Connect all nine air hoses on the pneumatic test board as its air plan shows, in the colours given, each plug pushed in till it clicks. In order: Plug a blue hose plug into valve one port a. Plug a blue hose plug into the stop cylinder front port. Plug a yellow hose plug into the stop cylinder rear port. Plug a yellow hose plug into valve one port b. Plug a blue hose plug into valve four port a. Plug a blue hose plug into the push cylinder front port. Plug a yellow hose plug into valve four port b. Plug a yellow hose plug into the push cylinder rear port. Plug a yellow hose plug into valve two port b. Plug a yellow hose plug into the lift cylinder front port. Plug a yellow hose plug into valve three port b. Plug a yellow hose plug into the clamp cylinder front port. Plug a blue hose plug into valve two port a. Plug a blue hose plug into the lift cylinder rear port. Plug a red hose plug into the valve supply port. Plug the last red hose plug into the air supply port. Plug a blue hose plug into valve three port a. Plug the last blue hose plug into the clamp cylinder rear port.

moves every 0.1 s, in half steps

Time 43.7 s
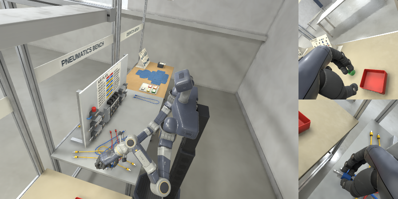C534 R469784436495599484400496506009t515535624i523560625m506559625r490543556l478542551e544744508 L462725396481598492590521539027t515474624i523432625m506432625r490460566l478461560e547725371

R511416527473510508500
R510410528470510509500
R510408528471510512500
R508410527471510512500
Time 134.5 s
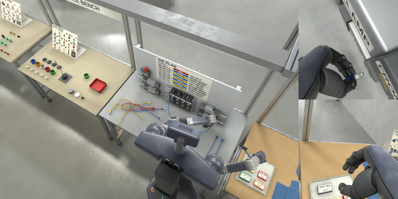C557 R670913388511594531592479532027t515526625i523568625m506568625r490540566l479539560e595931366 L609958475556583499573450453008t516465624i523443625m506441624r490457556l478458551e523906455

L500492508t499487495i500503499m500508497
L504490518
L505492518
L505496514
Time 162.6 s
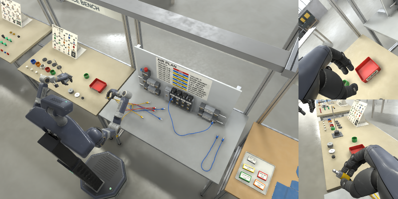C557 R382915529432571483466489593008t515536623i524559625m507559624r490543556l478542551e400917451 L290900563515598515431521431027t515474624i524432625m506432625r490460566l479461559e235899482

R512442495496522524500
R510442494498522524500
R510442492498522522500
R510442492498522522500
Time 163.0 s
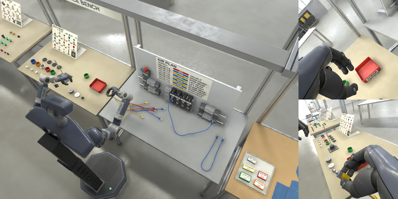C557 R384902529419558495485487598008t515536623i524559625m507559624r490543556l478542551e399918450 L290900563515598515431521431027t515474624i524432625m506432625r490460566l479461559e235899482

R508442492500522525500
R508442492502522523500
R510440492504520524500
R512434493504520524500
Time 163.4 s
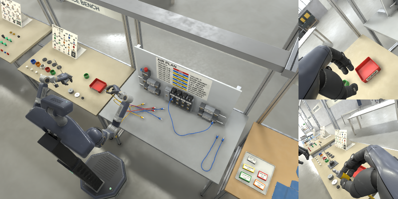C557 R385888528410542510503485599008t516536623i524559625m507559624r490543556l478542551e397920448 L290900563515598515431521431027t515474624i524432625m506432625r490460566l479461559e235899482

R517428492504520522500
R523418492507520519500
R527408493510518517500
R529406491508514515500
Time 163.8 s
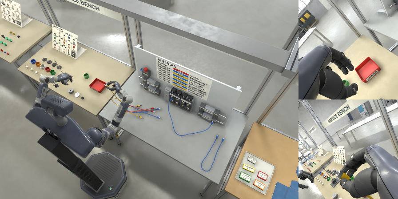C557 R390869528407528525520481596008t516536623i524559625m507558624r490543556l478542551e397918450 L290900563515598515431521431027t515474624i524432625m506432625r490460566l479461559e235899482

R533406492508512510500
R537406493509508506500
R537406493509506505500
R537406493507506504500i498488496m499490496e526444542
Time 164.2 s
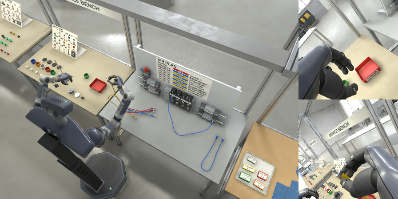C557 R397851528408523531526477594006t516537623i524559625m507558624r490543556l478542551e402909458 L290900563515598515431521431027t515474624i524432625m506432625r490460566l479461559e235899482

R535406493507506504500
R535404493507506504500
R537406493507506504500t503522492i498487495m499490496
R537408493508506502500t501515494i499493497
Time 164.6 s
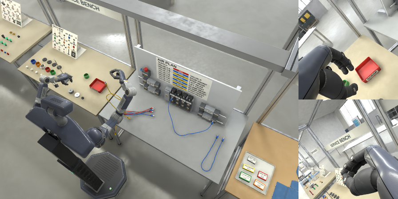C557 R406828527409518537531473591000t517546620i523554624m506551622r490543556l478542551e409896466 L290900563515598515431521431027t515474624i524432625m506432625r490460566l479461559e235899482

R537408493508506502500i498492497
R536406495507506504500t498494504i500499501m500501503r500497510l501497509
R536406495507506504500t498494504i500499501
R537408493508506502500t498496503i501497501m500499502
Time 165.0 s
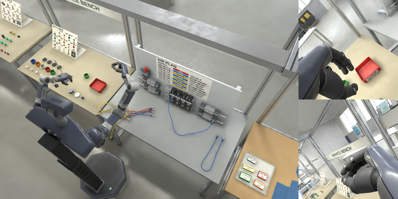C557 R413810527410515541535469589000t516543623i524554625m506552624r490540564l479539557e416880469 L290900563515598515431521431027t515474624i524432625m506432625r490460566l479461559e235899482

R537408493508508502500t499500501i500497500m500500501
R537406493507508504500t501510497i499495498m500496498r500501499l500500499
R537406493507506504500t502520492i497491496m499491495r500500497l500500497
R538410491510506503500t503525488i497489494m499488493l501500497
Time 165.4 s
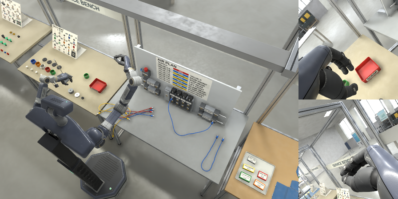C557 R422787527412511546540465585000t516545624i523552625m506551624r490540564l479539557e422863469 L290900563515598515431521431027t515474624i524432625m506432625r490460566l479461559e235899482

R533418492508506502500i497489495r500500497l501501497
R518450495r500500497l501501498
R505484495m497490495r500500497l500500498
R501498496r500500497l500500498
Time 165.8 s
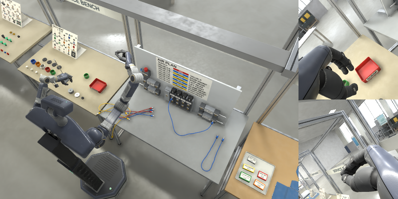C557 R426778526413509548542463583000t517546623i523553625m508550624r490540561l479540555e425853467 L290900563515598515431521431027t515474624i524432625m506432625r490460566l479461559e235899482

Rr500500497l500500498
Rl500501498
Rr500501498l500501498
hold
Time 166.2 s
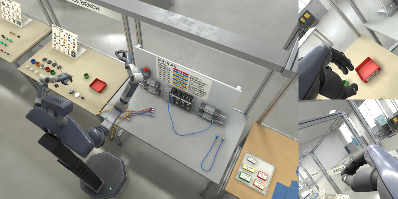C557 R426778526413509548542463583000t517546623i523553625m508550624r490540558l479540552e425853467 L290900563515598515431521431027t515474624i524432625m506432625r490460566l479461559e235899482

R502498492r500501499l500501499
Rr499501499l500501499
hold
R499500496r500501499
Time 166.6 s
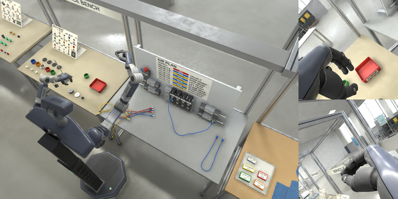C557 R426778526413509548542463583000t517546623i523553625m508550624r490541557l478542551e425853467 L290900563515598515431521431027t515474624i524432625m506432625r490460566l479461559e235899482

Rr500502499
hold
hold
hold
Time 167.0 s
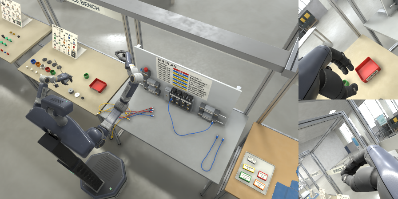C557 R426778526413509548542463583000t517546623i523553625m508550624r490543556l478542551e425853467 L290900563515598515431521431027t515474624i524432625m506432625r490460566l479461559e235899482

hold
hold
hold
hold
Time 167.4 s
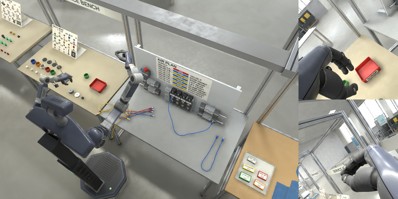C557 R426778526413509548542463583000t517546623i523553625m508550624r490543556l478542551e425853467 L290900563515598515431521431027t515474624i524432625m506432625r490460566l479461559e235899482

hold
hold
hold
hold
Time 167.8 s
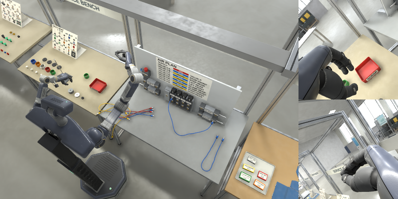C557 R426778526413509548542463583000t517546623i523553625m508550624r490543556l478542551e425853467 L290900563515598515431521431027t515474624i524432625m506432625r490460566l479461559e235899482

hold
hold
R522536481503512490500t501519491i498489496m497492495
R542572466506522479500t500505497i500499499m498500498r500500503l500500502
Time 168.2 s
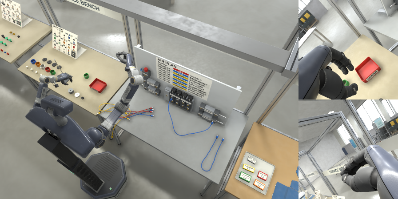C557 R427781525415511551544461581000t516546623i523553625m507550624r490543556l478542551e426856467 L290900563515598515431521431027t515474624i524432625m506432625r490460566l479461559e235899482

R552586460504526476500t499487501i501510501m499513501r500496505l501497505
R550584460502528476500t499481501i500514500r500497509l501498508
R546584461500528475500t499481501m500513501
R543584462500528475500t499489501i500508500m500509501l500500503
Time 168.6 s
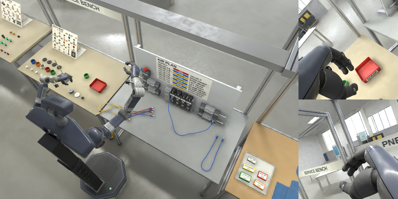C557 R440803517433525570553449568021t515528624i524566625m506563625r490540565l479539559e430873463 L290900563515598515431521431027t515474624i524432625m506432625r490460566l479461559e234899482

R543582464500528475500l500500501
R543582464500528477500r500500501
R545584462498528477500m500501500l500500501
R547584463497528479500
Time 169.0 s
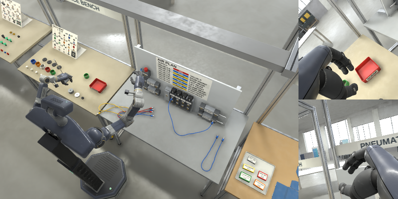C557 R449820511453535581556441558027t515526625i524568625m506568626r490540566l479539559e430890456 L290900563515598515431521431027t515474624i524432625m506432625r490460566l479461559e234899482

R550580462495528480500
R550578460492528483500
R553576458490528485500
R555574457489526489500
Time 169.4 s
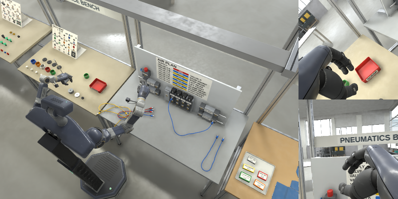C557 R463840502479545587560436548027t515526625i524568626m506568625r490540566l478539560e428904447 L290900563515598515431521431027t515474624i524432625m506432625r490460566l479461559e235899483

R558572455486524492500
R560570454483524493500
R562568455483524495500
R562568453483522495500
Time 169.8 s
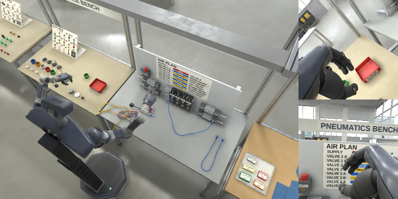C557 R477856492497556583566439544027t515526625i524568626m506568625r490540566l478539560e427911439 L290900563515598515431521431027t515474624i524432625m506432625r490460566l479461559e235899483

R561568452480522497500
R557568451480524497500
R548566447478526496500
R535564441476526498500
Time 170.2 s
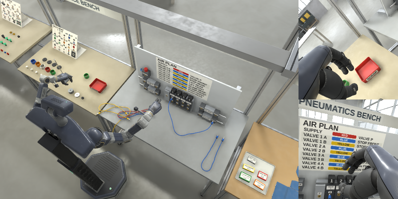C557 R489871481513568572572444541027t515526625i524568626m506568625r490540566l478539560e425917432 L290900563515598515431521431027t515474624i524432625m506432625r490460566l479461559e235899483

R521560439473526501500
R506554438473526501500
R492548436472524503500
R482546435470524504500
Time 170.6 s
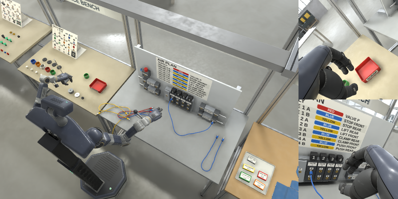C557 R490884466524582553580453537027t515526625i524568626m506568625r490540566l478539560e422921427 L290900563515598515431521431027t515474624i524432625m506432625r490460566l479461559e235899483

R478542436470524504500
R476542436470522504500
R476542436469520506500
R476542436469520506500
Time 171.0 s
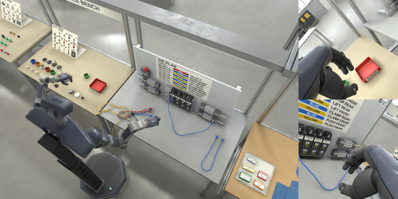C557 R486892454527591531587463533027t515526625i524568626m506568625r490540566l478539560e418925423 L290900563515598515431521431027t515474624i524432625m506432625r490460566l479461559e235899483

R476542436469520506500
R479540438471518507500
R488524461482510505500
hold
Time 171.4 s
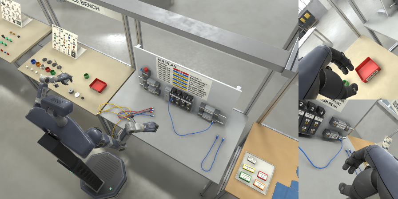C557 R481900441526596510592472528027t515526625i524568626m506568625r490540566l478539560e414928420 L290900563515598515431521431027t515474624i524432625m506432625r490460566l479461559e235899483

hold
R501500498500500500500
hold
Le520522512
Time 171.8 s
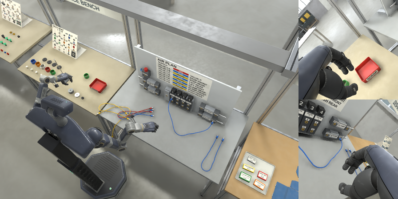C557 R481900441526596510592472528027t515526625i524568626m506568625r490540566l478539560e414928420 L290900563515598515431521431027t515474624i524432625m506432625r490460566l479461559e235899483

Le538542521
Le545546525
Le547542527
Le548538528
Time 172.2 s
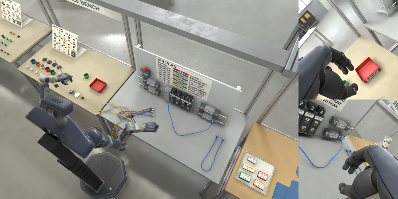C557 R481900441526596510592472528027t515526625i524568626m506568625r490540566l478539560e414928420 L290900563515598515431521431027t515474624i524432625m506432625r490460566l479461559e244908487

Le549532526
Le535520518
R499500498
hold
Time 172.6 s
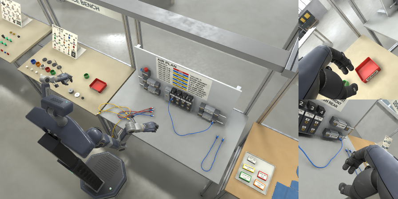C557 R481900441526596510592472528027t515526625i524568626m506568625r490540566l478539560e414928420 L290900563515598515431521431027t515474624i524432625m506432625r490460566l479461559e251913491

hold
hold
B501498500
B502493500
B504487500
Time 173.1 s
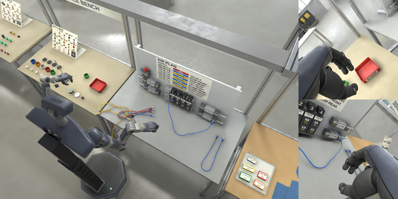C557 R482900441526596510592472528027t515526625i524568626m506568625r490540566l478539560e415928420 L291900563515598515431521431027t515474624i524432625m506432625r490460566l479461559e252913491

B506480500
B509474500
B510468500
B512463500
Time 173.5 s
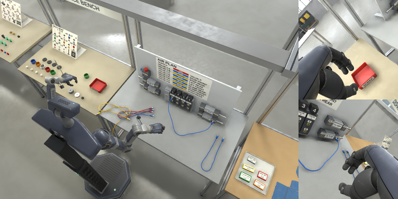C557 R493900438526596510592472528027t515526625i524568626m506568625r490540566l478539560e426928417 L302900560515598515431521431027t515474624i524432625m506432625r490460566l479461559e263913488

B514458500
B515453500
B516449500
B518445500
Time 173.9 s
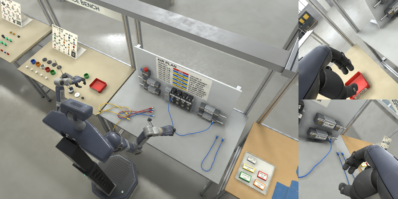C557 R514900433526596510592472528027t515526625i524568626m506568625r490540566l478539560e446928411 L323900555515598515431521431027t515474624i524432625m506432625r490460566l479461559e284913482

B519441500
B520437500
B521435500
B522434500
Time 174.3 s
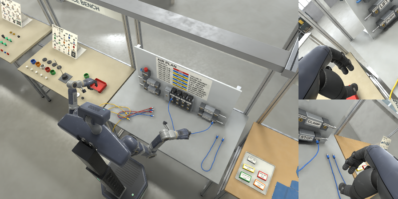C557 R542900425526596510592472528027t515526625i524568626m506568625r490540566l478539560e474928404 L350900547515598515431521431027t515474624i524432625m506432625r490460566l479461559e311913475

B522433500
B522432500
B522431500
B522431500
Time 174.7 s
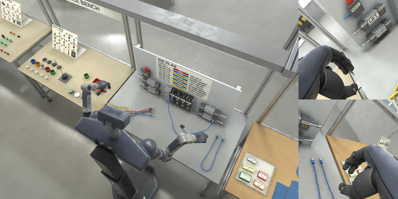C557 R576900416526596510592472528027t515526625i524568626m506568625r490540566l478539560e504928396 L385900538515598515431521431027t515474624i524432625m506432625r490460566l479461559e342913467

B522433500
B521435500
B520436500
B519439500
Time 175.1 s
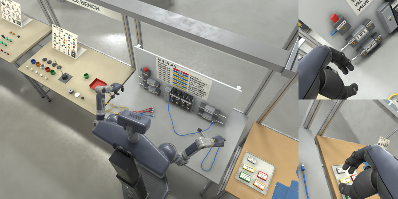C557 R602901409526596510592472528027t515526625i524568626m506568625r490540566l478539560e534928388 L411900531515598515431521431027t515474624i524432625m506432625r490460566l479461559e371913459

B519443500
B518446500
B516450500
B514455500
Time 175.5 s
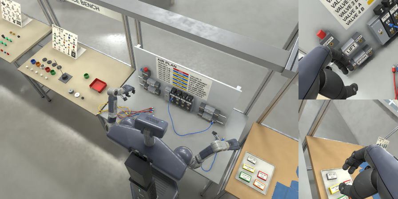C557 R629901402526596510592473528027t515526625i524568626m506568625r490540566l478539560e558928382 L438900524514598515431521431027t515474624i524432625m506432625r490460566l479461559e395913453

B513460500
B511465500
B509471500
B507477500
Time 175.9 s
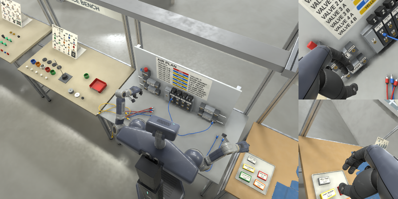C557 R644901398526596510592473528027t515526625i524568626m506568625r490540566l478539560e574928377 L453899520514598515431521431027t515474624i524432625m506432625r490460566l479461559e411913448

B506483500
B504490500
B502496500
hold
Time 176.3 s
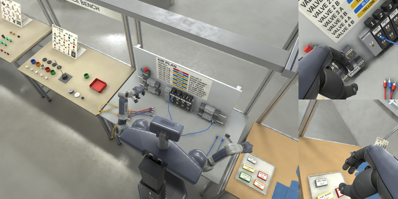C557 R648901397526596510592473528027t515526625i524568626m506568625r490540566l478539560e579928376 L457899519514598515431521431027t515474624i524432625m506432625r490460566l479461559e417913447

hold
hold
hold
hold
